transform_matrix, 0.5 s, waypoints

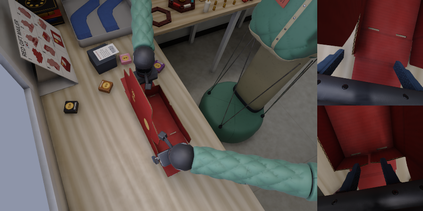R 784 -92 863, 1 0 -100, 100 -5 1, 45. L 837 221 836, -3 -38 -93, -100 6 0, 110. Base. Camera 1031 410 1694, -28 -41 -87, -87 49 5
right matrix: 0.054 0.999 0.011 0.784 0.999 -0.054 0.003 -0.092 0.003 0.010 -1.000 0.863; gripper: 0.045
left matrix: -0.051 -0.998 -0.026 0.837 -0.924 0.057 -0.379 0.221 0.379 0.005 -0.925 0.836; gripper: 0.110
base: 0.000 0.000 0.000

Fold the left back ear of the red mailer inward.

right matrix: 0.054 0.998 -0.015 0.781 0.999 -0.054 0.000 -0.091 -0.001 -0.015 -1.000 0.849; gripper: 0.046
left matrix: -0.048 -0.999 -0.026 0.791 -0.896 0.054 -0.442 0.167 0.442 0.002 -0.897 0.816; gripper: 0.088
